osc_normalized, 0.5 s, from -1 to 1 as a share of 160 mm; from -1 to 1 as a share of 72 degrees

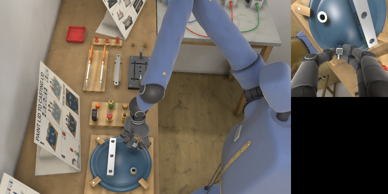R 570 26 90, 0 0 -100, 93 -37 0, 14, tips 0 -20 176, 15 18 178, -15 15 177. Base. Camera 467 826 1389, 6 -63 -77, -98 -19 7

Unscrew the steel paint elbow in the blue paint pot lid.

[0.015, 0.000, 0.000, 0.000, -0.004, 0.351, 1.00, 0.000, 0.000, 0.000, 0.000, 0.000, 0.000, 0.000, 0.000, 0.000, 0.000, 0.000, 0.000]
